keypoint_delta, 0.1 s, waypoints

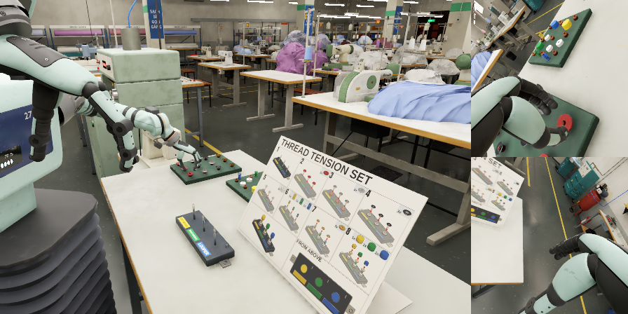R -154 111 292, 0 100 0, 99 0 -15, 81, tips 13 -10 103, 18 89 104, 3 90 105. L -182 482 1110, 3 100 0, -99 3 -11, 28, tips 13 -20 104, 20 -60 105, 5 -60 104. Base. Camera 1336, 0 37 93, 100 1 0

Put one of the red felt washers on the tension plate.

R500500500500501499500501499 L501514500492500500506500502t500504501i500496501m500496501 B500500500
